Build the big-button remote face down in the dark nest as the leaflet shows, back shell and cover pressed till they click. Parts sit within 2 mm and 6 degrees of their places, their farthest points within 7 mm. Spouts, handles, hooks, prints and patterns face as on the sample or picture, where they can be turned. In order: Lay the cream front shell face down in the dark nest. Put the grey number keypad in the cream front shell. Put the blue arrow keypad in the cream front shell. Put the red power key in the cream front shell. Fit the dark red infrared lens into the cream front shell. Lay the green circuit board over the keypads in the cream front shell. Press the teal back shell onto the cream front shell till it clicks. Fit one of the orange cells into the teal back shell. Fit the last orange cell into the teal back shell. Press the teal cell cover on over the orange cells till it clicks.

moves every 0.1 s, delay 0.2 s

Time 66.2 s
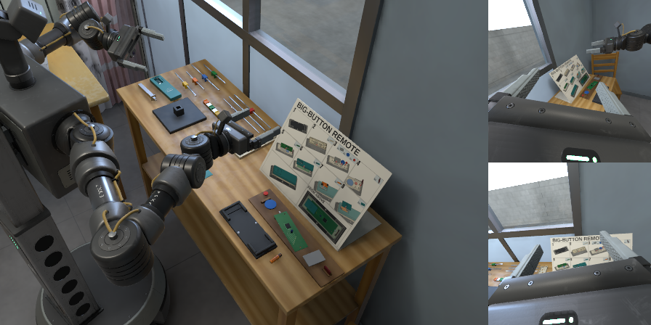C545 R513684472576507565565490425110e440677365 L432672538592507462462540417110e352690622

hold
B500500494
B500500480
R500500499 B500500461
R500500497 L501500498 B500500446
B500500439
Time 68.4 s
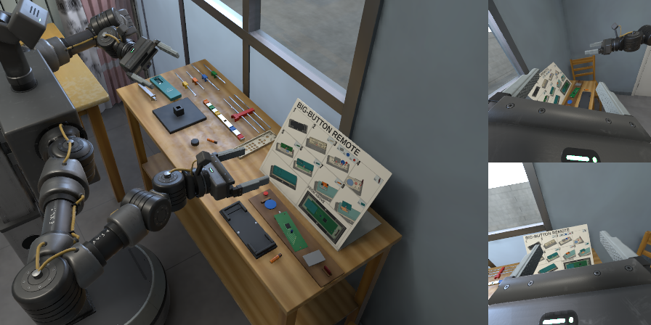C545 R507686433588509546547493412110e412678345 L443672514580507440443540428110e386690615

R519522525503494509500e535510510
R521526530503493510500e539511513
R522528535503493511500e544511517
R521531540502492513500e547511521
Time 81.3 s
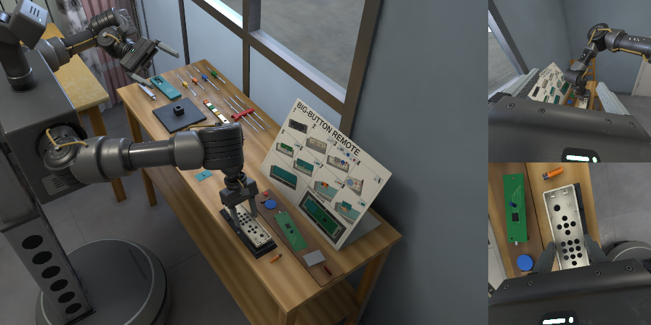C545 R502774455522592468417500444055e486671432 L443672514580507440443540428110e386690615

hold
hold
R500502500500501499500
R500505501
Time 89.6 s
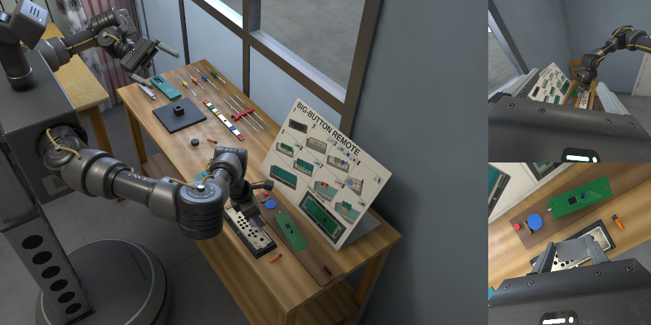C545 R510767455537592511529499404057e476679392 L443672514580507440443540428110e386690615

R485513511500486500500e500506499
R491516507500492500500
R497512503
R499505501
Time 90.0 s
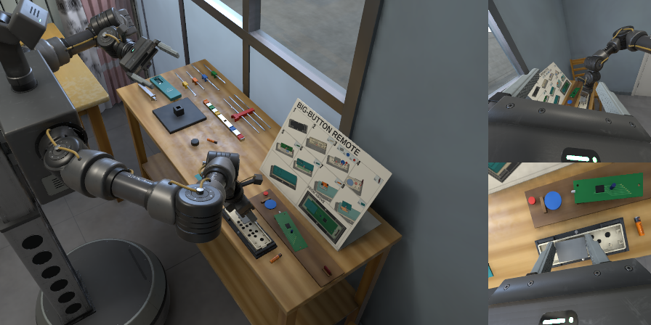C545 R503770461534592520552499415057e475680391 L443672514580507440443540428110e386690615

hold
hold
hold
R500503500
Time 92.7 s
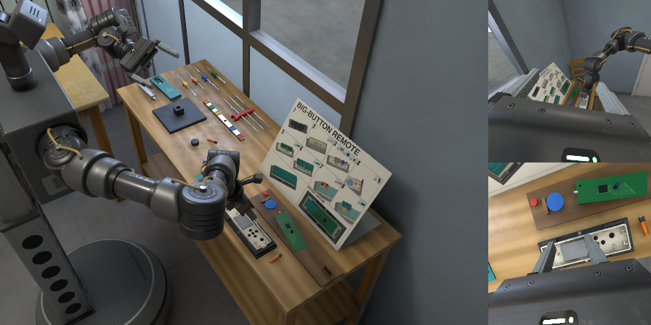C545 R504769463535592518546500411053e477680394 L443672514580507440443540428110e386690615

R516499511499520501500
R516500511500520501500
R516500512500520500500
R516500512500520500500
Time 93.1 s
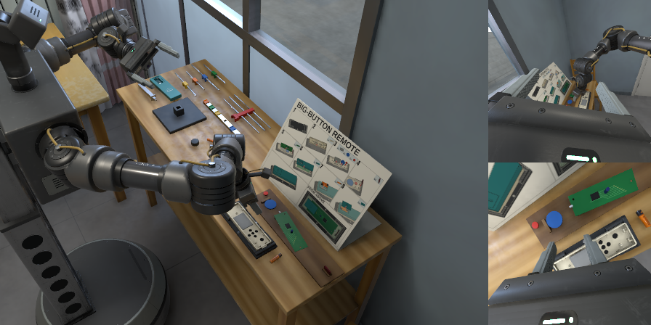C545 R510768468537593508521500402053e482676408 L443672514580507440443540428110e386690615

R515500512500520501500
R516501511500520501500
R516504511500520501500
R514508510500519500500
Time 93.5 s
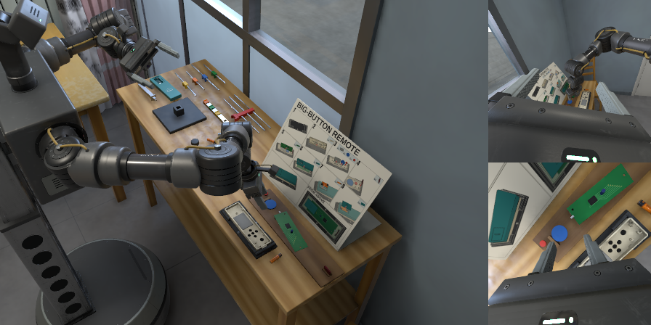C545 R517768472537593497493500400053e485676421 L443672514580507440443540428110e386690615

R511512508500514500500
R507515505500508500500e502508518
R503511502
hold
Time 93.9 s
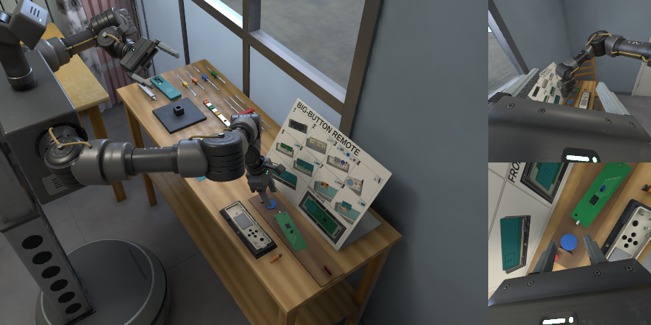C545 R522771477534593488468500405053e487679433 L443672514580507440443540428110e386690615

hold
hold
hold
R500503500
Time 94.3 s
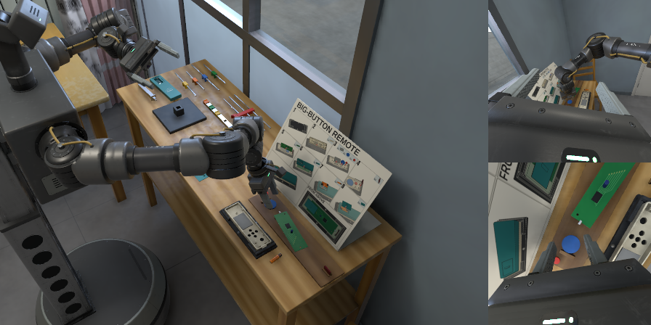C545 R523774477534593488466500406053e487680435 L443672514580507440443540428110e386690615

R500506500
R500510500500501500500
R500511500
R500510500
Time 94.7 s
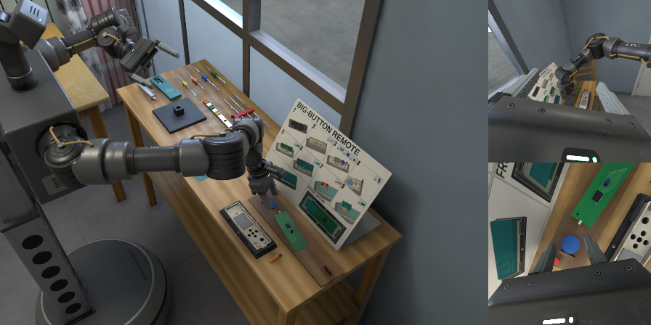C545 R523776477534593488466500406053e487680435 L443672514580507440443540428110e386690615

R500507500
hold
R500501500
hold
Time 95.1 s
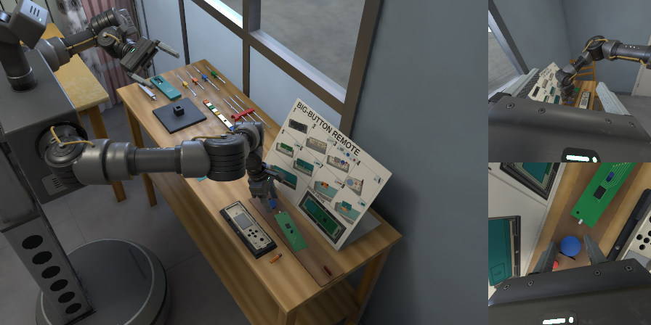C545 R523779477534593487465500406053e488683436 L443672514580507440443540428110e386690615

R500500500500500500483
hold
hold
hold
hold
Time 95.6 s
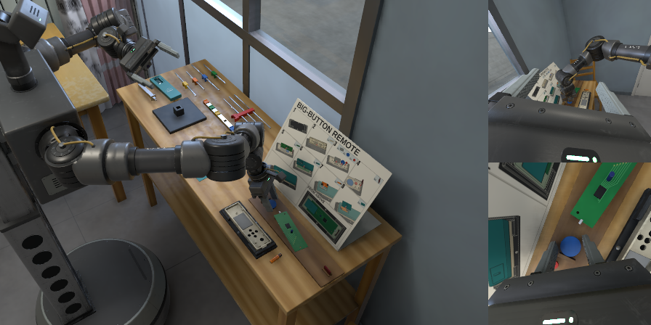C545 R523779477534593487465500406040e488683436 L443672514580507440443540428110e386690615

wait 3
R500495500
R500490500
R499481500500499500500
R498475498500498500500
R495475492500493500500
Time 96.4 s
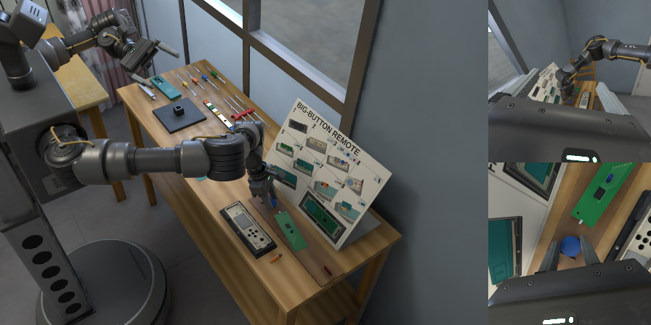C545 R523778477534593487465500406039e488682435 L443672514580507440443540428110e386690615

R492479486500487500500
R491488481500483500500
R490495480500482500500
R489499480500481500500e493498464
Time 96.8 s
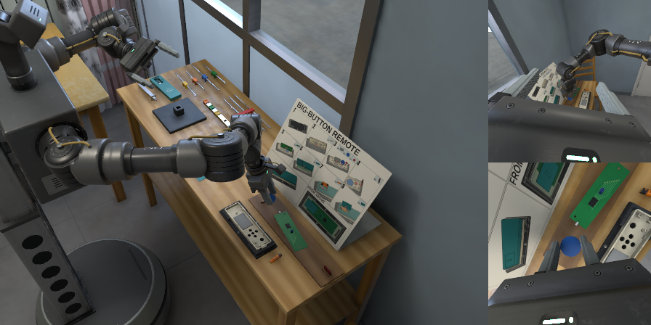C545 R522768475535593491474500403039e487677428 L443672514580507440443540428110e386690615

R488500481500481500500e491498463
R489500481500481500500
R489500480500482501500
R489500480500482501500
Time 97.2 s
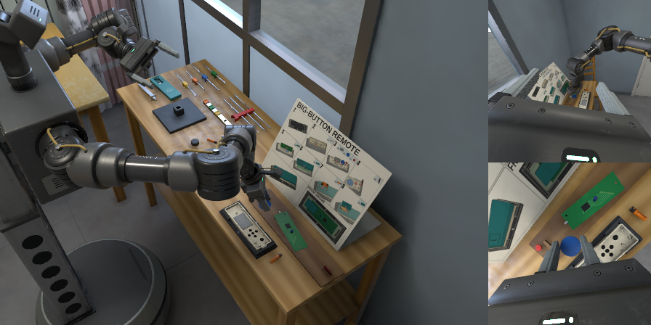C545 R518767467536593500499500400039e484675413 L443672514580507440443540428110e386690615

R489500480500481500500
R489500480500481500500
R490501481501482500500
R489504481501482500500
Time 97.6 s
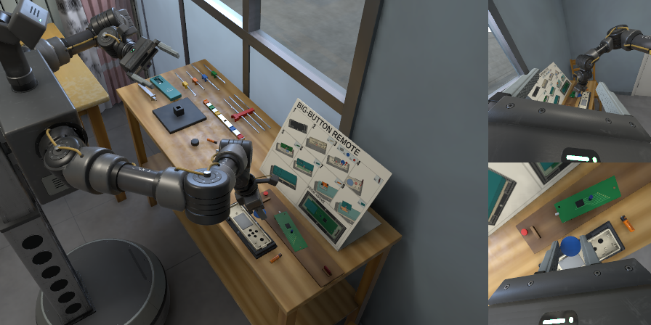C545 R513767459535593509525500403039e479677398 L443672514580507440443540428110e386690615

R490509481500482500500
R492514486500487500500
R496516492500493500500
R498511497500497500500
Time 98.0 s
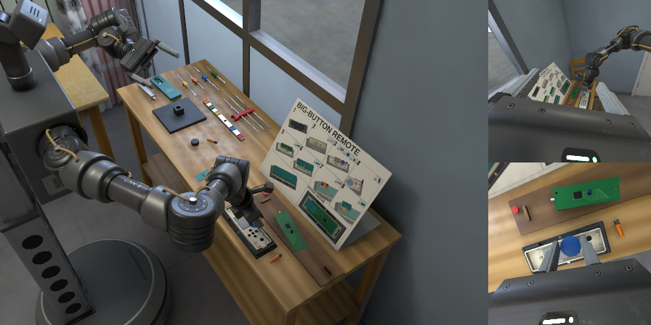C545 R509769451531593518549500413039e471681384 L443672514580507440443540428110e386690615

R500505500
hold
hold
hold
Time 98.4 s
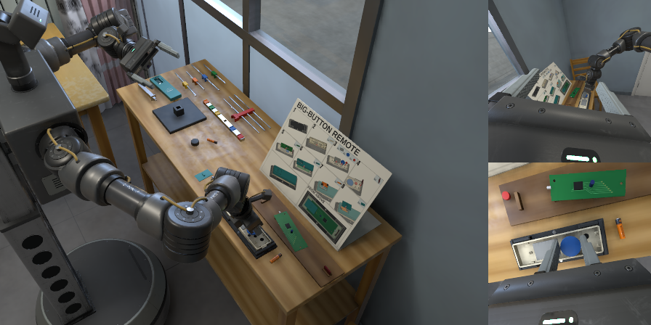C545 R508773449530593520554500416039e469684381 L443672514580507440443540428110e386690615

R500502500
R500505500
R499508500
R499508500
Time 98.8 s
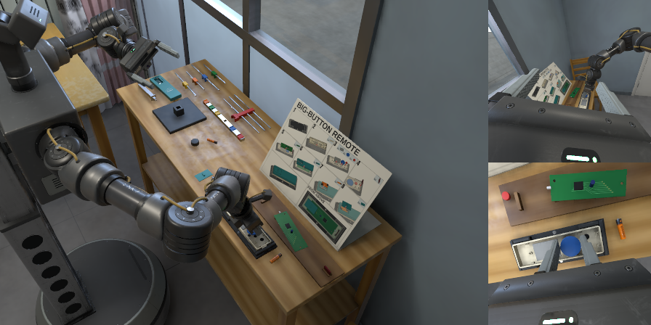C545 R508774449530593520554500416039e470684382 L443672514580507440443540428110e386690615

R500507500
R500505500
hold
hold
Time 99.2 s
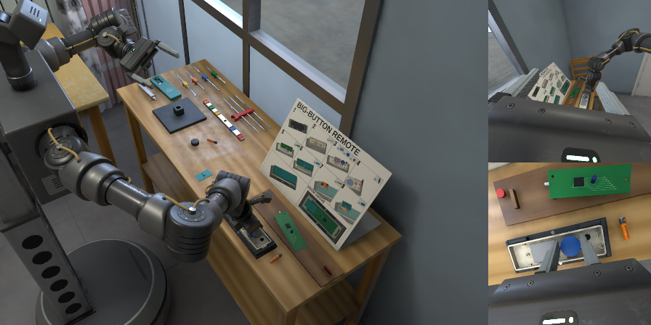C545 R508777449530593520554500416039e470685382 L443672514580507440443540428110e386690615

R500501500500500500506
hold
hold
hold
hold
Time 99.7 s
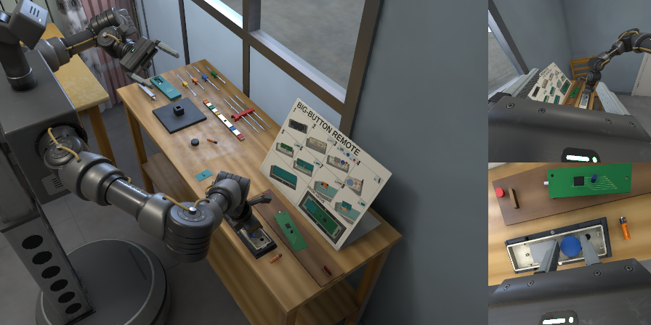C545 R508777449530593520554500416045e470685382 L443672514580507440443540428110e386690615

hold
hold
R500499500
R500498500500500500492
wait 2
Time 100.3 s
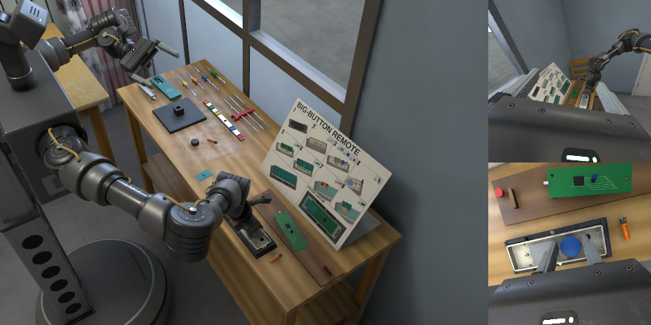C545 R508777449530593520554500416045e470685382 L443672514580507440443540428110e386690615

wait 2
R500499500500501500500
R500499500500503500500
R500499500500508500500
R500500499500511500500
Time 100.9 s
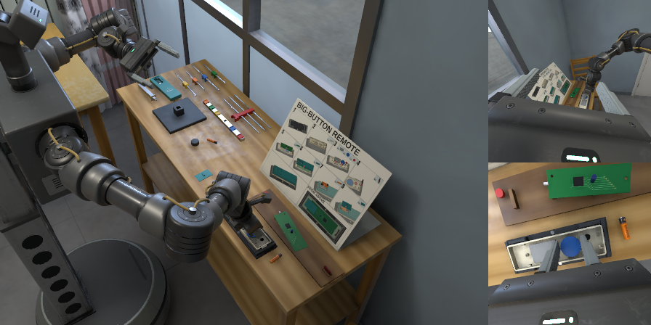C545 R508777449530593520554500416039e470685382 L443672514580507440443540428110e386690615

R500500500500511500500
R500500500500509500500
R500501500
hold
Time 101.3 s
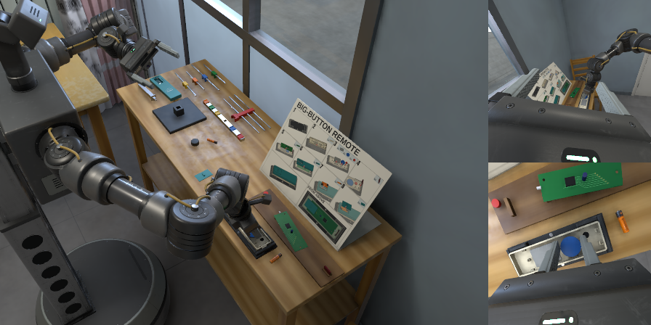C545 R508777449533593515542500409039e471685384 L443672514580507440443540428110e386690615

R500501500
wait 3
R500500500500500500506
hold
hold
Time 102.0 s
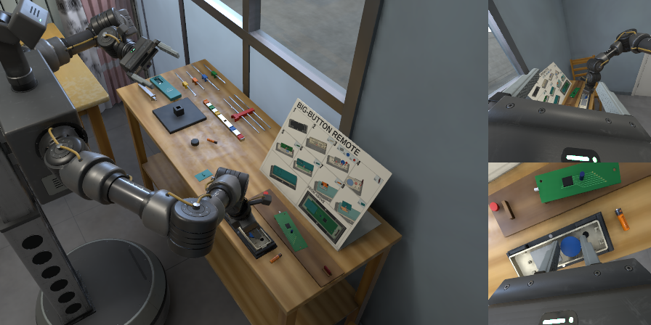C545 R508777449533593515539500408039e472685385 L443672514580507440443540428110e386690615

hold
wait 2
R499495500
R500489501500501500500
R501479505499504501500
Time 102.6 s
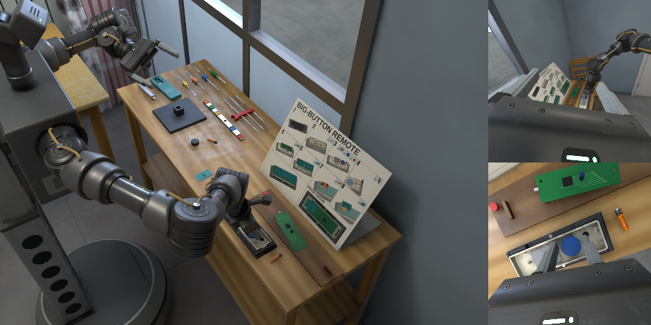C545 R508777449533593515539501408045e472685385 L443672514580507440443540428110e386690615

R502475512498507503485
R504480521498512505500
R506490528498517507500
R506497532498519508500
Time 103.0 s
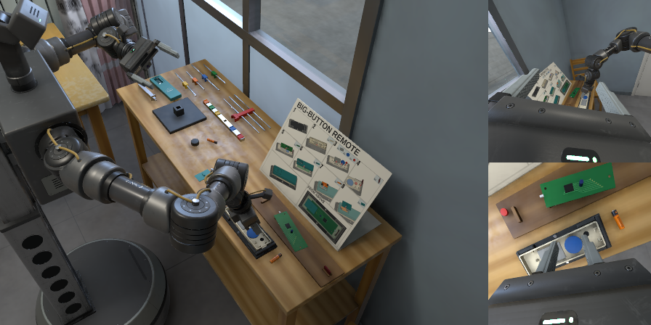C545 R508770451532594512535500406045e473682388 L443672514580507440443540428110e386690615

R507499533498519508500
R506500532499519508500
R506500531499519508500
R506500531500519508500
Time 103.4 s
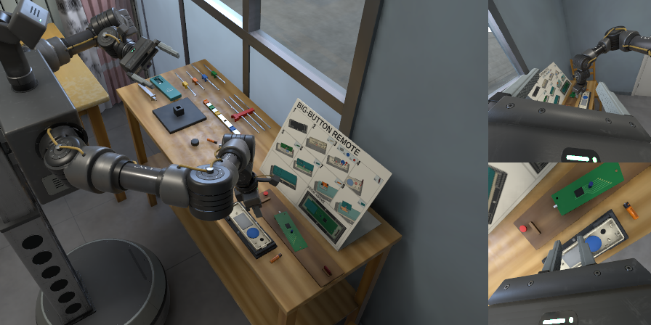C545 R511768463524597503511500401030e482677406 L443672514580507440443540428110e386690615

R506500532501519508500
R506500531501519508500
R506500531502519507500e503497538
R506504531502519507500e502499540
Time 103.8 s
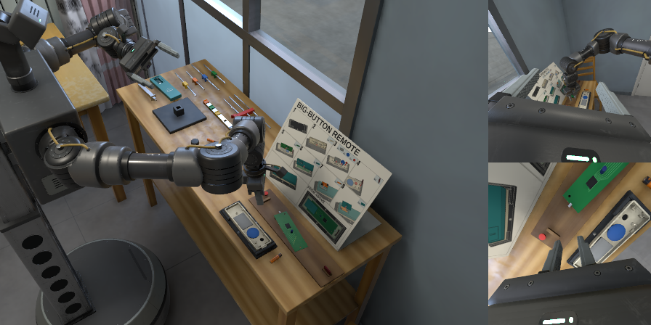C545 R513768475513599498484500401030e486677424 L443672514580507440443540428110e386690615

R506508530503518507500e501504536
R504515521502512505500
R503519511501506502500
R501514503
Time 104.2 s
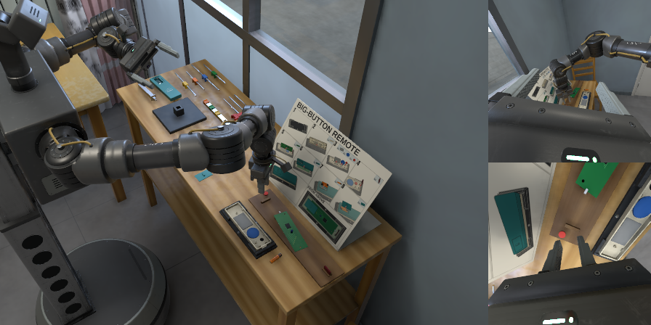C545 R516769488502600499459500409030e487678439 L443672514580507440443540428110e386690615

R500505500501501500500
hold
hold
hold
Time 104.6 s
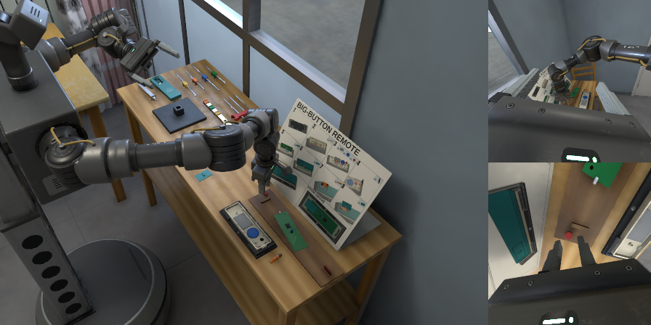C545 R517775490500600500454499411030e487681443 L443672514580507440443540428110e386690615

R500503501
R500506501
R500509500
R500510500
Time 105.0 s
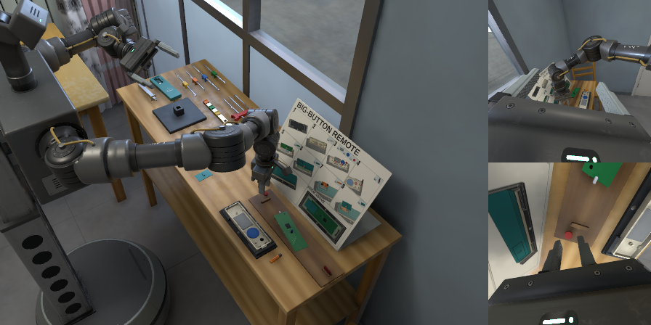C545 R517775490500600500454500411030e487682442 L443672514580507440443540428110e386690615

R500510500
R500507500
R500504500
hold
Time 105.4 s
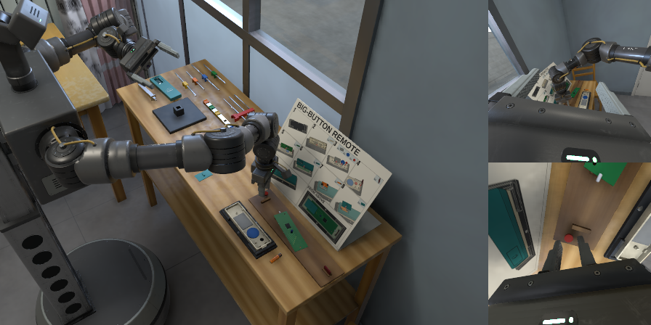C545 R517779491500600500454500411030e487684443 L443672514580507440443540428110e386690615

hold
R500499500500500500484
hold
hold
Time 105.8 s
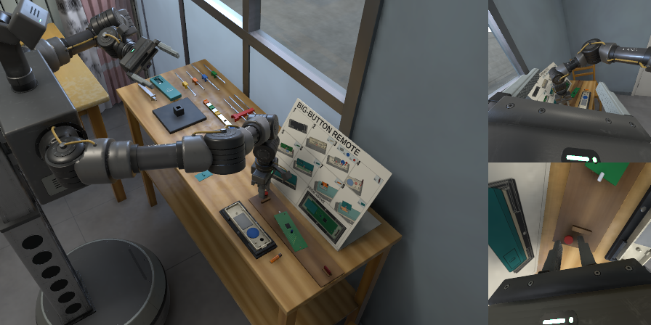C545 R517780491500600500454500411030e487685443 L443672514580507440443540428110e386690615

hold
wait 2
R499496500
R499490500
R500482500
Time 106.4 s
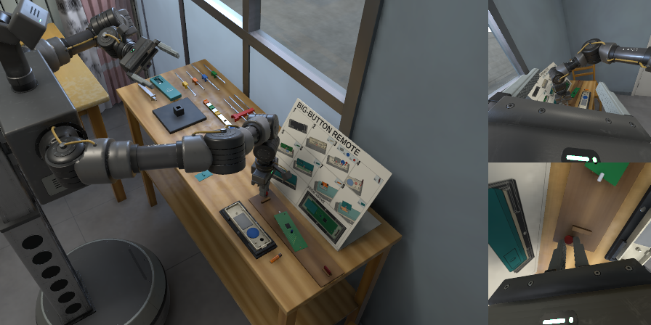C545 R517780490500600500454500411015e487685443 L443672514580507440443540428110e386690615

R500476497500499500500
R499475487500496500500
R497478474500492500500
R496487460500487500500
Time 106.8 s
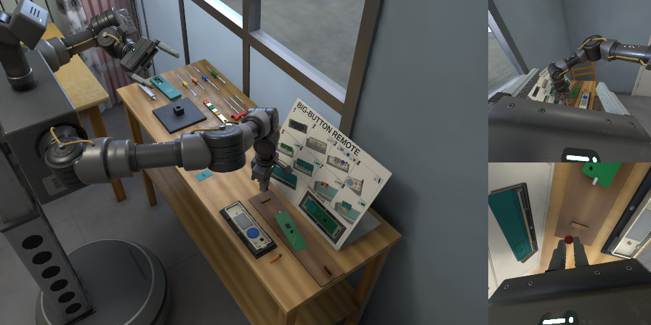C545 R517772490500600500455500411015e487681442 L443672514580507440443540428110e386690615

R495494451500485500500
R494500447499483500500e494493454
R494500448500483500500
R494500449500483501500
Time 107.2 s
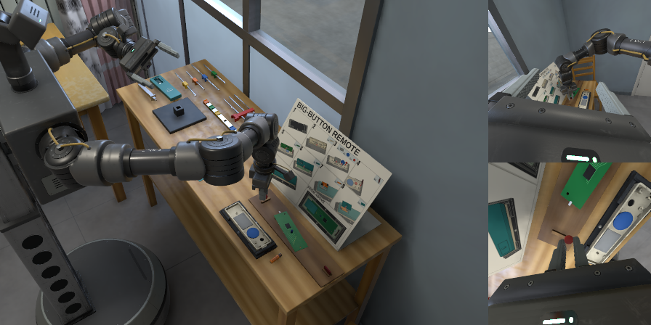C545 R515768474500600500471500404015e486676427 L443672514580507440443540428110e386690615

R494500448500483501500
R495504450499484500500
R495509453499485500500
R497513469500490500500
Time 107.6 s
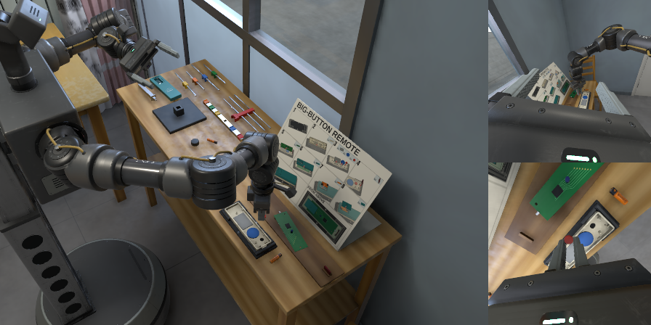C545 R513768453500600500495500400015e482675409 L443672514580507440443540428110e386690615

R498515485500495500500
R499512496
hold
hold
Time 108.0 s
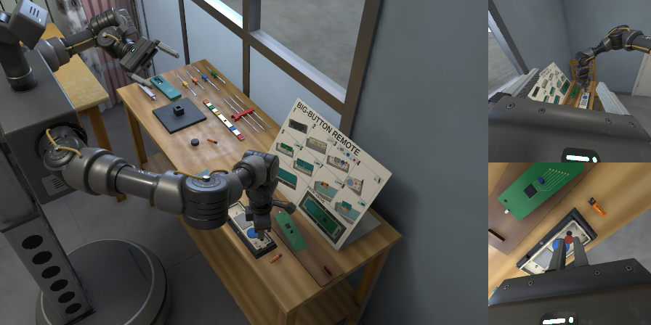C545 R511773442500600500507500400015e479678398 L443672514580507440443540428110e386690615

R500499500
hold
R500501500
R500504501
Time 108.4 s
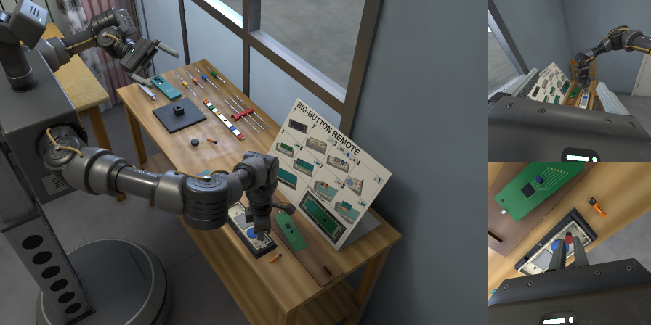C545 R511774442500600500507499400015e479679398 L443672514580507440443540428110e386690615

R500507500
R500508500
R500508499
R500506500
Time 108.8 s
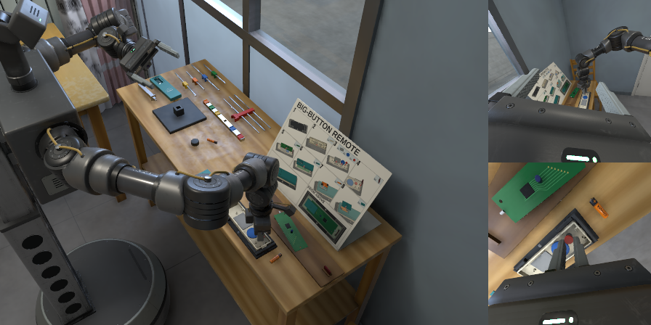C545 R511776442500600500507500400015e479679398 L443672514580507440443540428110e386690615

R500504500
hold
hold
hold
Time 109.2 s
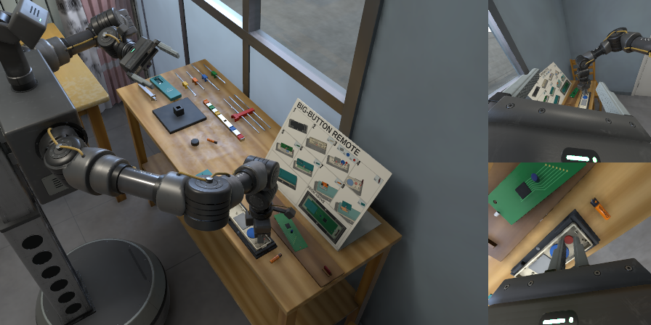C545 R511778442500600499507499400015e479681399 L443672514580507440443540428110e386690615

R500500500500500500505
hold
hold
hold
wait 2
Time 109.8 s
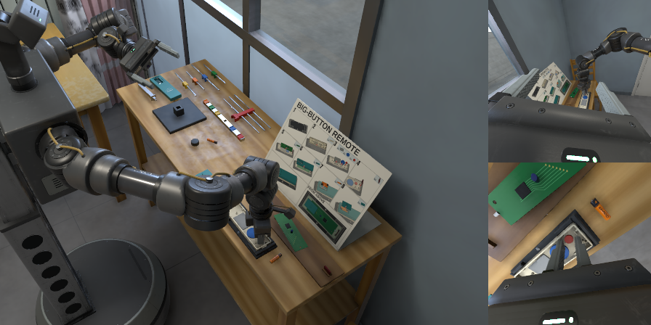C545 R512778442500600500507500400020e479681399 L443672514580507440443540428110e386690615

R500495500
R500489500
R503479499500502499500
R507474496500505498497
R516478491500510496500
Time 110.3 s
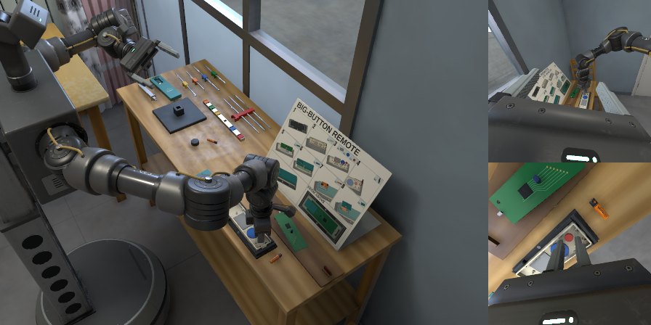C545 R512775442500600500507500400020e479680398 L443672514580507440443540428110e386690615

R523488486500515495500
R528496484500518494500
R529499483499519493500
R529500484498518493500
